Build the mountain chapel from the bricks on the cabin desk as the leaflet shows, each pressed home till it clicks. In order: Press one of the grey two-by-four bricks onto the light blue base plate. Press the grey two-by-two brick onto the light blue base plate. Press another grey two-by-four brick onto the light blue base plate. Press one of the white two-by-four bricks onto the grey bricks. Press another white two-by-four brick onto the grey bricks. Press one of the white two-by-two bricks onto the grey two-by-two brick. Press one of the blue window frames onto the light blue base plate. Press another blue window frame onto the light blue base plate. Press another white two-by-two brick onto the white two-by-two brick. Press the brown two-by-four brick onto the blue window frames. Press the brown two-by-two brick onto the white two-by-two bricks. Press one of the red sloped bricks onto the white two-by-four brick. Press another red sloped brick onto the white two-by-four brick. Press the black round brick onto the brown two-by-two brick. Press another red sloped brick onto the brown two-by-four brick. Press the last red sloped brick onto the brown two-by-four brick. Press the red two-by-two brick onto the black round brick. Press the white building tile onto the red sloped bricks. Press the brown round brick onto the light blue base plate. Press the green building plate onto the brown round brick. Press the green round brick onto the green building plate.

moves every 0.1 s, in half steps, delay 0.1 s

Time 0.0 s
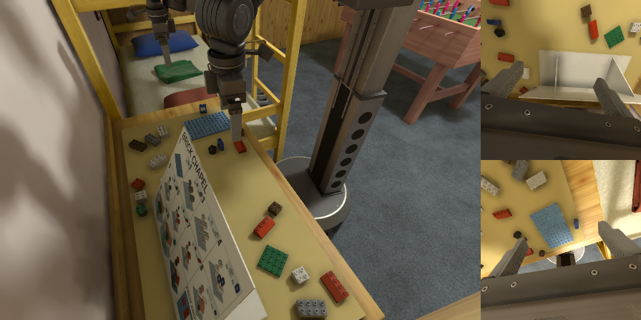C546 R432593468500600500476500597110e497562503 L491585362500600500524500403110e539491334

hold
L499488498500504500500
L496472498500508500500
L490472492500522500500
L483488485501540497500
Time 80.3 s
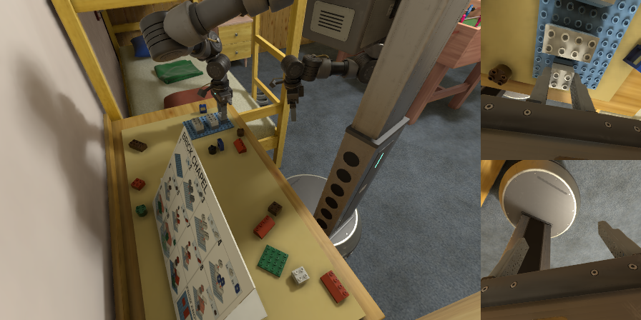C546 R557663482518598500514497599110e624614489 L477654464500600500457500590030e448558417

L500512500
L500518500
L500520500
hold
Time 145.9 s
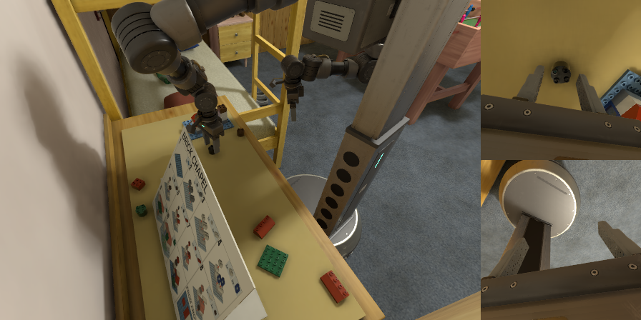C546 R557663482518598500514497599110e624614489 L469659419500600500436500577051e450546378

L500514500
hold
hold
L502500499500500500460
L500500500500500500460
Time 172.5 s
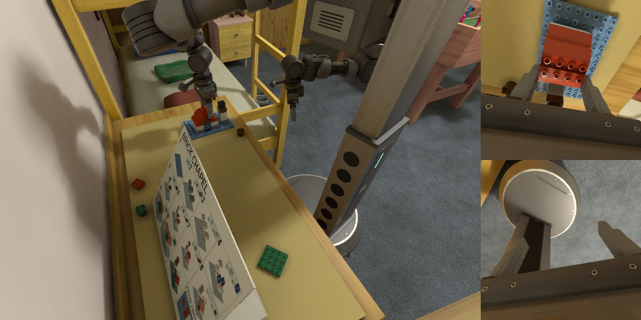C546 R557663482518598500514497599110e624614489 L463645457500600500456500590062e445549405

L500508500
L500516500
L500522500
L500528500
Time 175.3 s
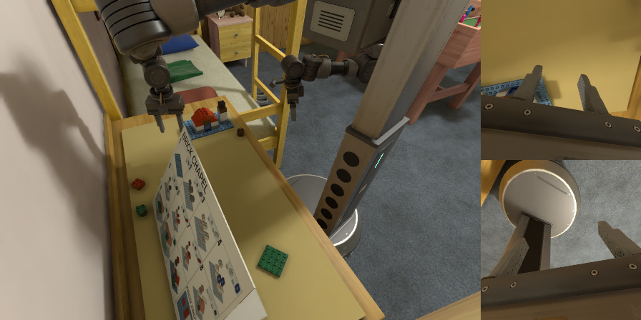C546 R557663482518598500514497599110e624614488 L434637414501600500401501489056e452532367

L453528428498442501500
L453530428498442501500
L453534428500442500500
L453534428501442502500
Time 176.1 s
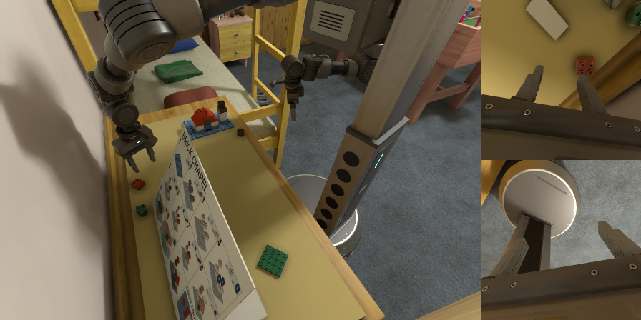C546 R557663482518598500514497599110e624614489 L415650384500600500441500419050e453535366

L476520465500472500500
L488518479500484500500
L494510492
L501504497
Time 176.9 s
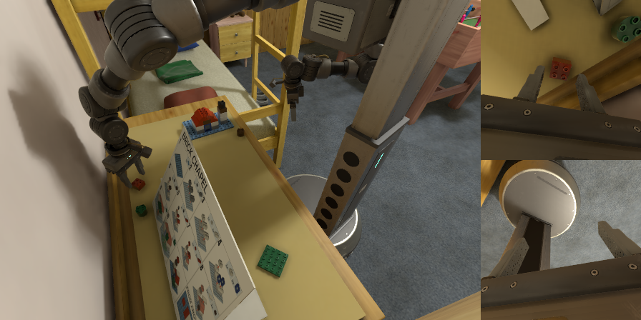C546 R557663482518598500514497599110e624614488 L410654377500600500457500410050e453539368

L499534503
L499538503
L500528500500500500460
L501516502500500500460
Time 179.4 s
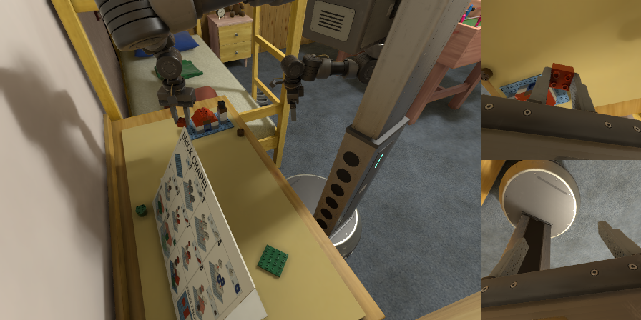C546 R557663482518598500514497599110e624614489 L448631427500600500402500521030e449533374

L563496581500558500500
L563498581499556498500
L564500582499556498500
L564500582500558500500e480514606
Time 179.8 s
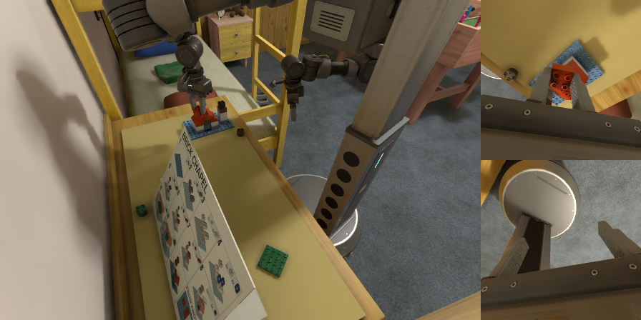C546 R557663482518598500514497599110e624614489 L461631444500600500419500558030e445540391

L564500582500558500500e479492618
L560498577500554500500e486484621
L555500569500548500500e495492605
L545502554500538500500e501498582
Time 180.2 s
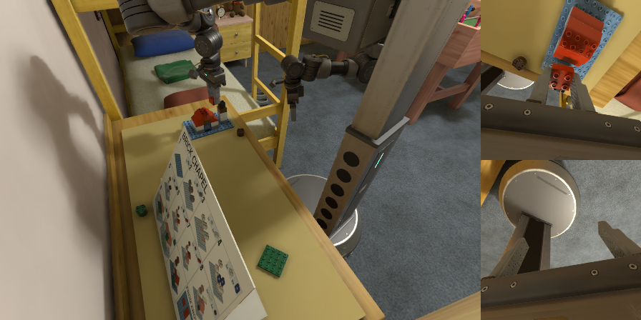C546 R557663482518598500514497599110e624614489 L474631460500600500447500585030e442538415

L526508531500522500500e502496552
L508514512e500494524
L500514500502502499500
L499510498
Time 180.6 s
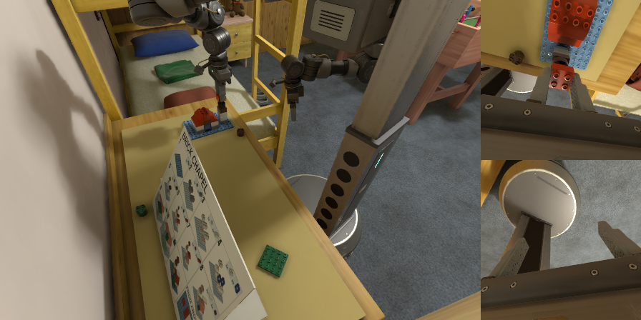C546 R557663482518598500514497599110e624614489 L477633464500600500456500590030e442538422

hold
L501502502
hold
hold
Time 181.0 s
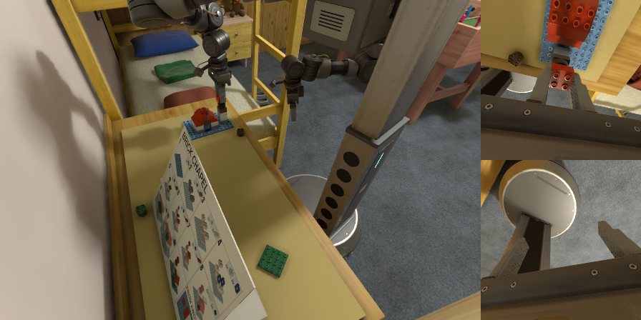C546 R557663482518598500514497599110e624614489 L477634464500600500456500590030e442538422

hold
L501502497
L501504494
L502506496
L502504499
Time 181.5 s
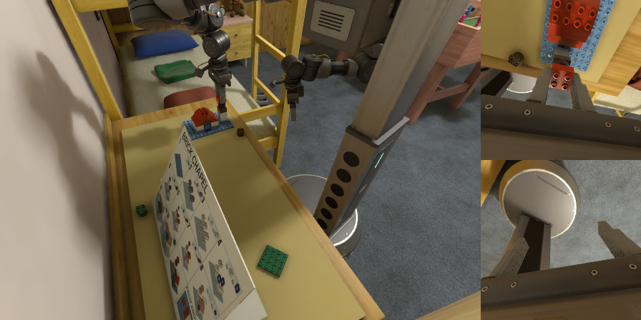C546 R557663482518598500514497599110e624614489 L477635464500600501456500590030e442539421

L500504500
L500504500
L500508500
L500514500
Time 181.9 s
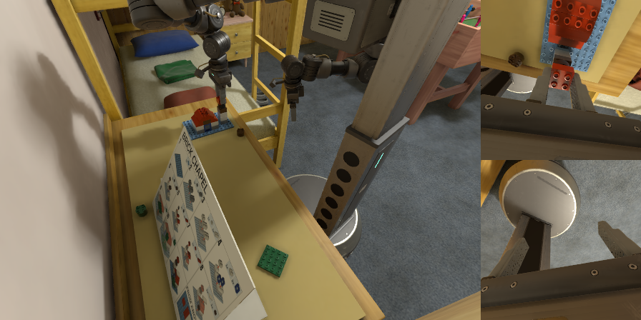C546 R557663482518598500514497599110e624614489 L477635464500600500456499590030e442539421

L500520500
L500524500499500498500
L500526500
hold
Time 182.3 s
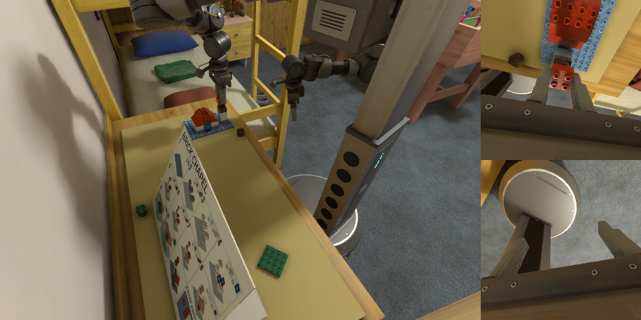C546 R557663482518598500514497599110e624614489 L477636464499600500457500590031e443540422

hold
hold
L499508498
L499502498500500500510
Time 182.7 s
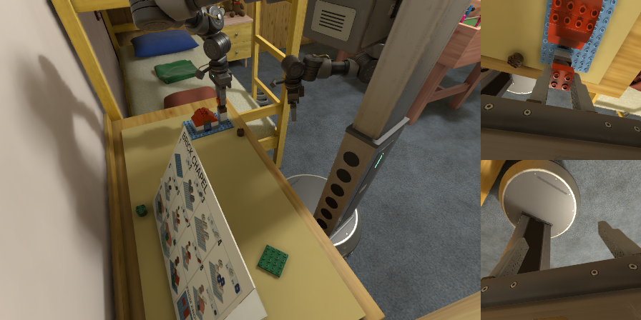C546 R557663482518598500514497599110e624614489 L477636464500600500456500590030e443540422

L499500498500500500508
hold
hold
L503496501
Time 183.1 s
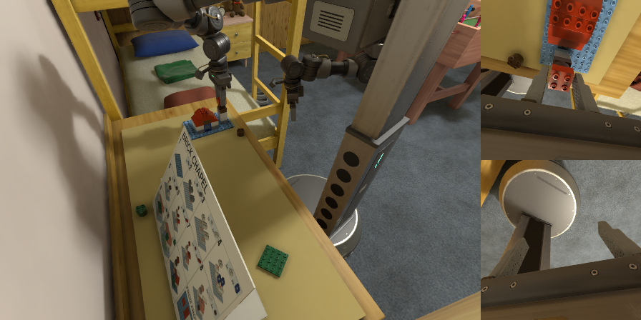C546 R557663482518598500514497599110e624614489 L477636463500600500456500590038e443540421

L501478502
L498458497500502500505
L487448477500518500500
L476454451500538500511
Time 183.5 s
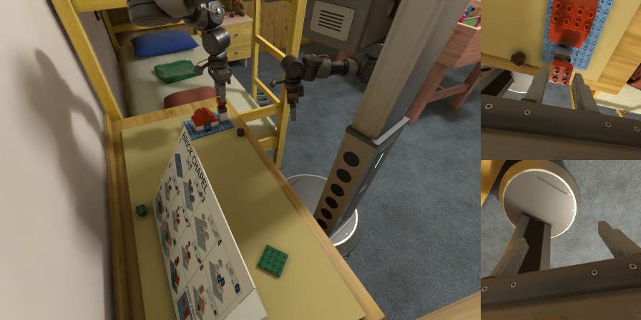C546 R557663482518598500514498599110e624614489 L476629462500600500461500592043e441536419

L465470427499548498500
L458488415500550500506
L455498410500550500500
L454502412500548500505
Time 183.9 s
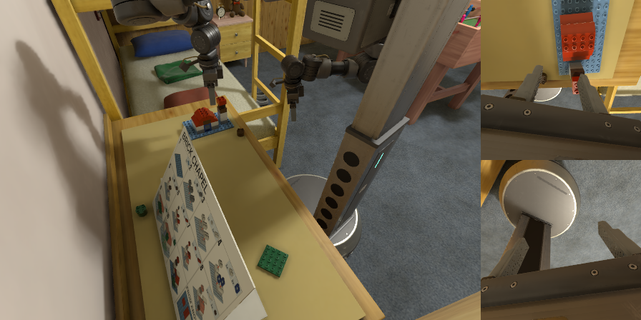C546 R557663482518598500514497599110e624614488 L468625445500600500495500600055e442531397

L456504414500548500500
L458506417500548500505
L459512419498548501500
L460520421498546501504
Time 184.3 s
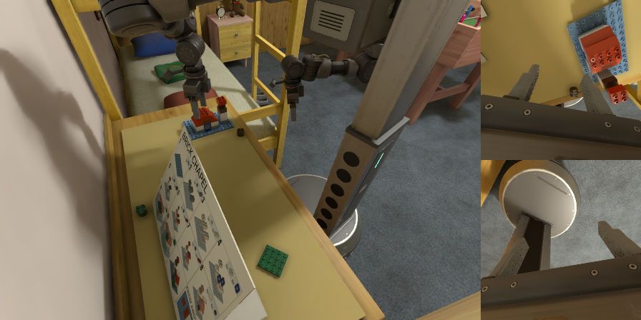C546 R557663482518598500514497599110e624614488 L459627428500600500529500596065e448528376

L460528421500546500500
L461534422500546500503
L461542425500548500500
L462548427500550500503
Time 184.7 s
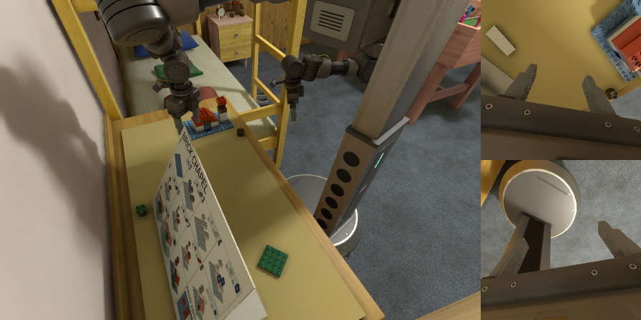C546 R557663482518598500514497599110e624614488 L451634412500600500558500581072e454527363

L462550427501550502500
L462552424501550502504
L462554424500550500500
L464552426500548500500
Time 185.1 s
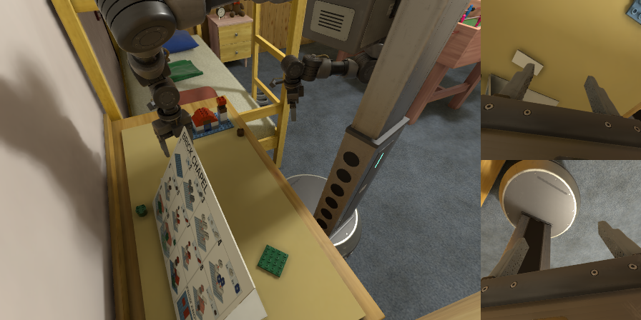C546 R557663482518598500514497599110e624614489 L443645396500600500583500556079e456527359

L465548432500546500500
L470540443501538502500
L480530460501526502500
L490520478498514501503
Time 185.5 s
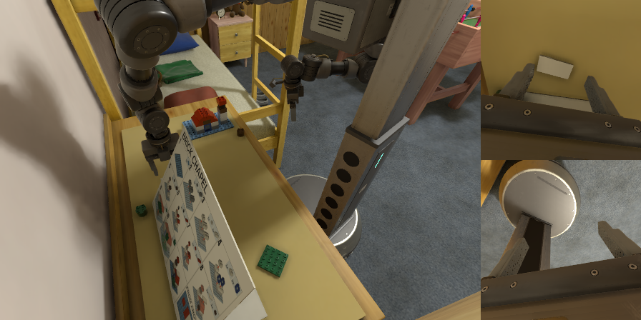C546 R557663482518598500514497599110e624614489 L437654384500600500595500532079e456529360

L495512493498506501500
L500508500500502500500
hold
hold
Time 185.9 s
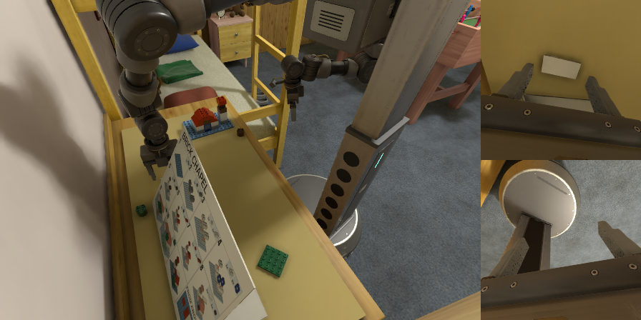C546 R557663482518598500514497599110e624614489 L436655383500600500596500529082e456531361

hold
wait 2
L500516500
L498534501500502500500
L498536501
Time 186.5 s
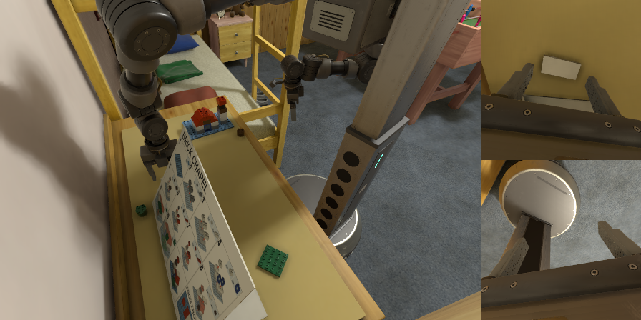C546 R557663482518598500514497599110e624614489 L436658383500600500596500529082e455533363

L498528501500500500460
L500514500500500500460
L503504501500500500460
L500498500499500503460
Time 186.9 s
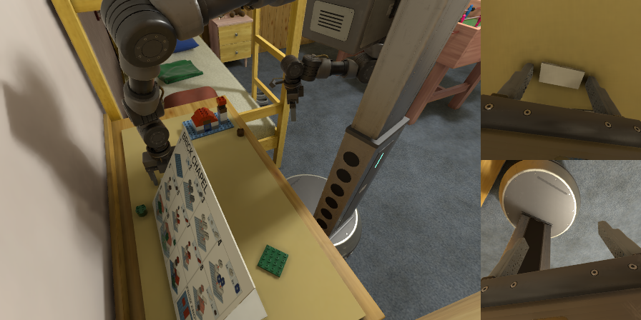C546 R557663482518598500514497599110e624614489 L436663383501600500596500528070e454536366

L500498500500500500460
L500500500500500500490
L499498503500500500490
L504480509500494500490
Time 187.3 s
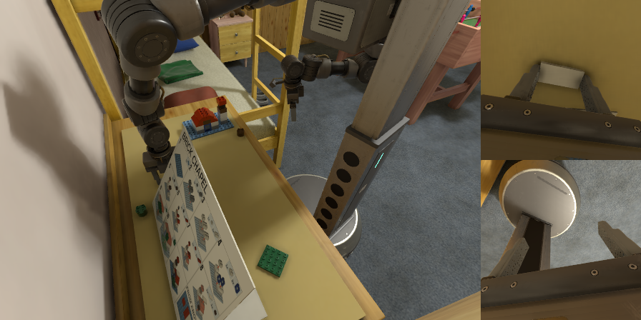C546 R557663482518598500514497599110e624614489 L436662383500600500596500528063e454535365

L507462522500484500500
L516452545500466500500
L524450566500450500500
L525450580500442500500
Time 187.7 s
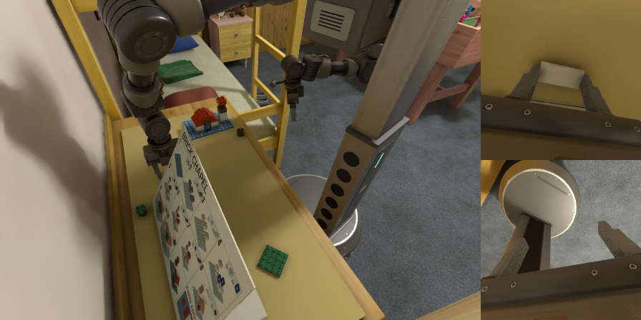C546 R557663482518598500514497599110e624614489 L438655390500600500590500544063e455531363

L525450582500440500500
L527452581500440500500
L528452580499440498500
L528458583499438498500
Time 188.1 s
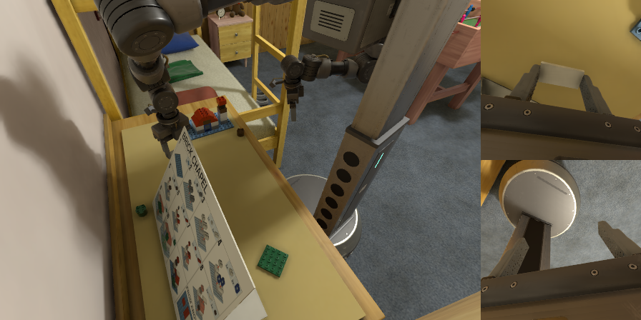C546 R557663482518598500514497599110e624614489 L443645407499600500563500578063e453530366

L527464586500438500500
L528474587500440500500e474510557
L529480589500440500500e471512568
L531490591500438500500e473520577
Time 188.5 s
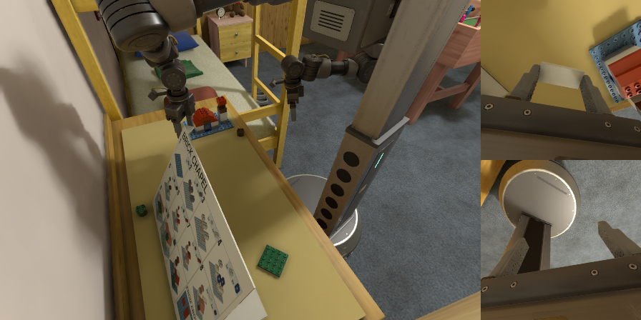C546 R557663482518598500514497599110e624614489 L449638424500600500524500597063e448532377

L532496592500438500500e474522583
L530500593500440500500
L529498592500442500500
L528500583500446500500
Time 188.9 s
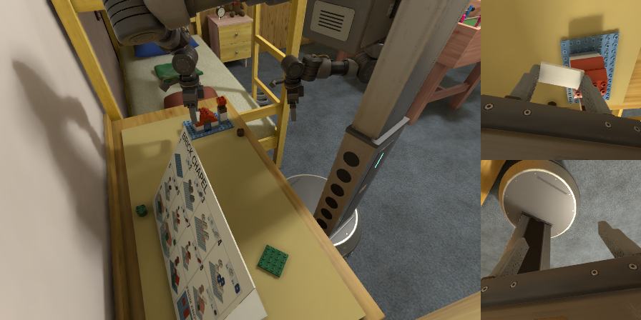C546 R557663482518598500514497599110e624614489 L455637443500600500482500598063e443537395

L523502569500454500500
L514508539500472500500
L506514513
L500514500
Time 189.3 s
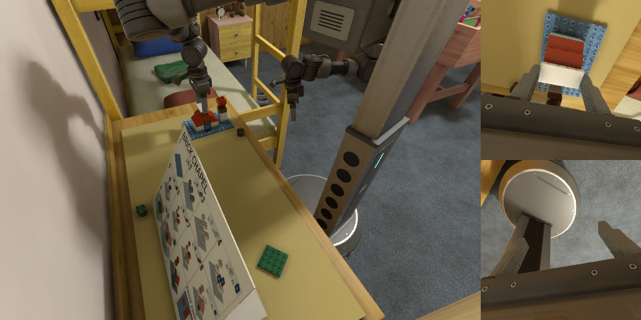C546 R557663482518598500514497599110e624614489 L459638455500600499456500590063e443541404

L500510500502500499500
L500506500
hold
hold
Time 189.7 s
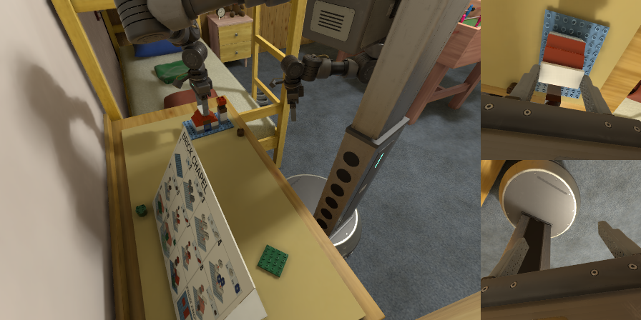C546 R557663482518598500514497599110e624614489 L459640455500600500456500590063e443541404

hold
L502502499
hold
L501504502
L501504502
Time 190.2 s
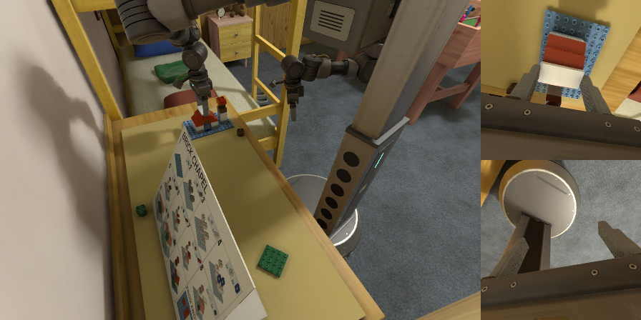C546 R557663482518598500514497599110e624614489 L459640455500600500456500590063e443542404

L500506500
L500506500
L500508500
L500514500
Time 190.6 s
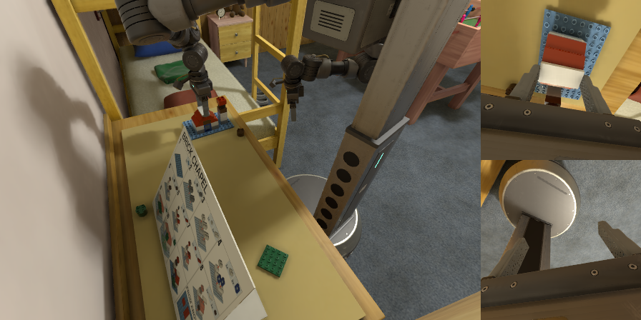C546 R557663482518598500514497599110e624614489 L459641455500600500456500590063e443542404

L500522500
L500526500
L500522500
L500522500
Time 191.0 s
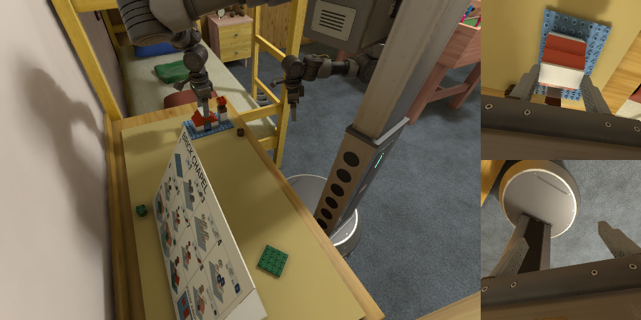C546 R557663482518598500514497599110e624614489 L459642455500600500456500590063e443543404

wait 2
L500512500
L499502498500500500510
L500500500500500500507
hold
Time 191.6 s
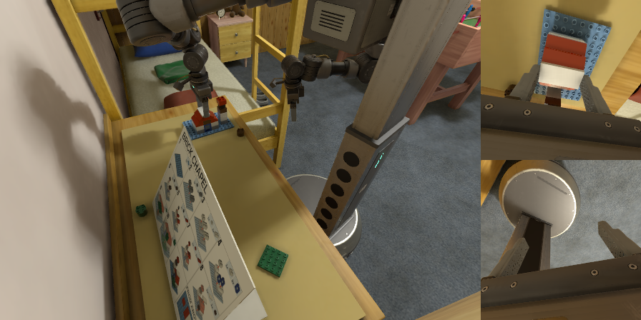C546 R557663482518598500514497599110e624614489 L459642455500600500456500590063e443543404

hold
L500500500
hold
hold
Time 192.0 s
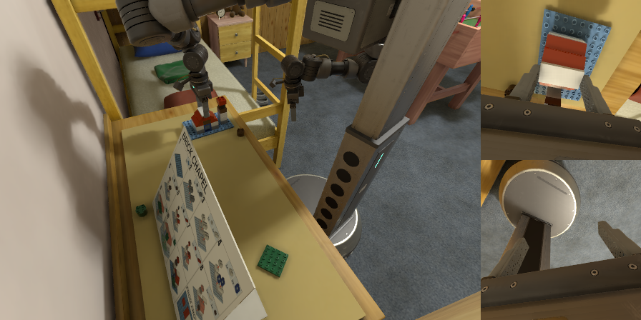C546 R557663482518598500514497599110e624614488 L459642455500600500456500590068e443543404

hold
L502496499
L503480498
L507466493500502500495
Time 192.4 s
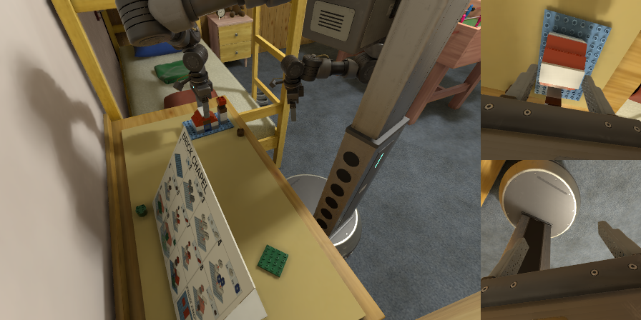C546 R557663482518598500514497599110e624614489 L459640455500600500456500590070e443542404

L527466469
L552476445500504500495e502484464
L571492434499506498500
L580506443499508498495
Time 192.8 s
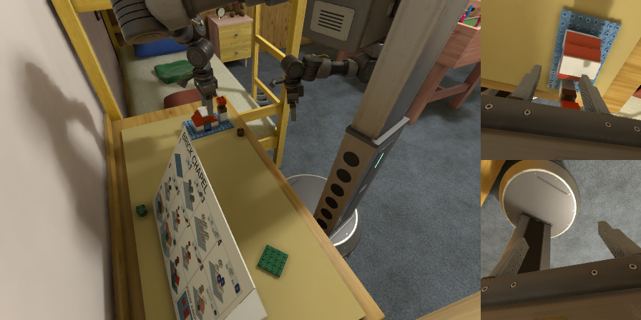C546 R557663482518598500514497599110e624614489 L469635445500600500459500591060e443539397

L582526463500508500500
L585542486500508500500
L580554503500506500500
L572556516500506500496
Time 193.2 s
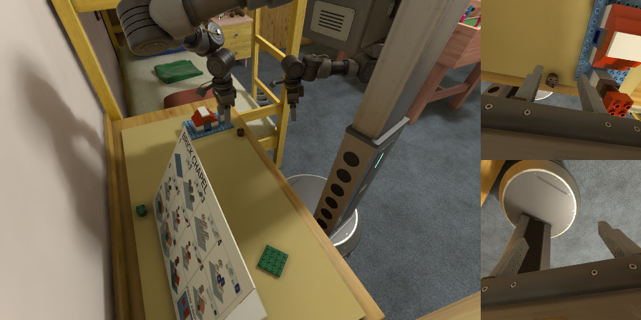C546 R557663482518598500514497599110e624614489 L485643441500600500464500593055e445549402

L560552517
L551546514499504498500
L531534510
L516524506
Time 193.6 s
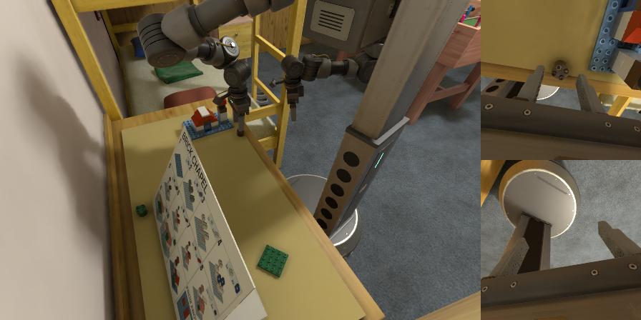C546 R557663482518598500514497599110e624614489 L496653444500600499466501594051e449559411

hold
hold
L500500500
hold
hold
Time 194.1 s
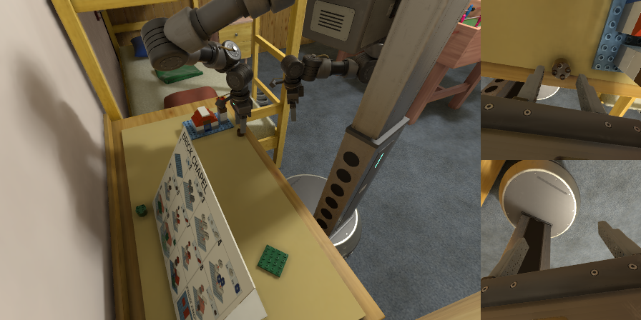C546 R557663482518598500514497599110e624614489 L496654444500600500466500594051e449560411

L500518500
L500534500
L500536500e508516497
L498528501501500502500e506510501
